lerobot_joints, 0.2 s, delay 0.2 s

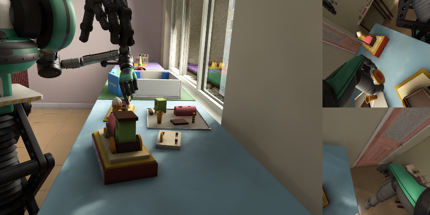R joints 112 17 -85 95 -107 91 -102, 484 52 1194, 0 0 -100, 100 0 0, 96, tips 15 -12 123, 21 106 124, 4 106 125, -13 107 122, -28 104 102. L joints -50 11 76 119 98 -96 -97, 92 496 933, 20 10 -97, -63 77 -5, 32, tips 15 -14 124, 15 -77 126, 6 -45 63, -10 -43 55, -22 -42 51. Torso joints 316. Base. Camera 849 -244 1198, -59 76 -27, 78 62 5
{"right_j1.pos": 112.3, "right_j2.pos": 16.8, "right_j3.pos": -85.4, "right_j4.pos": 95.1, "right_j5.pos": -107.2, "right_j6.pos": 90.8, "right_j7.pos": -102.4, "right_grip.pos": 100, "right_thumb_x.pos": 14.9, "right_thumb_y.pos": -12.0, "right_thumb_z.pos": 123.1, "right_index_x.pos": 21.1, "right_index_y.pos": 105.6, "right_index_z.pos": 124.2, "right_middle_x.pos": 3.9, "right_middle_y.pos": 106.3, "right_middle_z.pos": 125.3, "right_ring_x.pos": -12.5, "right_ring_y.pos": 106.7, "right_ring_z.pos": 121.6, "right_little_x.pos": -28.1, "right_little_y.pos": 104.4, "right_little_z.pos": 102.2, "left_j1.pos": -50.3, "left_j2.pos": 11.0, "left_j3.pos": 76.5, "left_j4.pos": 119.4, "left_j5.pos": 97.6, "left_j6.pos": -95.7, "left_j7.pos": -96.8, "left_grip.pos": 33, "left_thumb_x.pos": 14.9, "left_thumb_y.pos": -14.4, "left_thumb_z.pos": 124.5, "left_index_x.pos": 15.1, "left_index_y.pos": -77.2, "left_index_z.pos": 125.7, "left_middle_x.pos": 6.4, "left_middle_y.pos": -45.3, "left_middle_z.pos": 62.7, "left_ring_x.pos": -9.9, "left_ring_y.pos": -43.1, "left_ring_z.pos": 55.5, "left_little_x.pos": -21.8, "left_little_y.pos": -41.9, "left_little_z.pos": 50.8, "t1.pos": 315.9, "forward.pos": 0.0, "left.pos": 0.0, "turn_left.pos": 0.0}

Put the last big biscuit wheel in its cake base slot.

{"right_j1.pos": 112.2, "right_j2.pos": 16.7, "right_j3.pos": -85.5, "right_j4.pos": 95.1, "right_j5.pos": -107.2, "right_j6.pos": 90.8, "right_j7.pos": -102.4, "right_grip.pos": 100, "right_thumb_x.pos": 14.9, "right_thumb_y.pos": -12.0, "right_thumb_z.pos": 123.1, "right_index_x.pos": 21.1, "right_index_y.pos": 105.6, "right_index_z.pos": 124.3, "right_middle_x.pos": 3.9, "right_middle_y.pos": 106.3, "right_middle_z.pos": 125.3, "right_ring_x.pos": -12.6, "right_ring_y.pos": 106.7, "right_ring_z.pos": 121.6, "right_little_x.pos": -28.2, "right_little_y.pos": 104.3, "right_little_z.pos": 102.2, "left_j1.pos": -54.9, "left_j2.pos": 3.3, "left_j3.pos": 83.3, "left_j4.pos": 112.3, "left_j5.pos": 100.7, "left_j6.pos": -101.4, "left_j7.pos": -110.3, "left_grip.pos": 18, "left_thumb_x.pos": 15.6, "left_thumb_y.pos": -25.2, "left_thumb_z.pos": 123.5, "left_index_x.pos": 16.0, "left_index_y.pos": -66.8, "left_index_z.pos": 124.5, "left_middle_x.pos": 6.5, "left_middle_y.pos": -44.5, "left_middle_z.pos": 63.2, "left_ring_x.pos": -10.2, "left_ring_y.pos": -42.6, "left_ring_z.pos": 55.6, "left_little_x.pos": -21.5, "left_little_y.pos": -41.8, "left_little_z.pos": 50.8, "t1.pos": 316.0, "forward.pos": -0.2, "left.pos": 0.0, "turn_left.pos": 0.0}
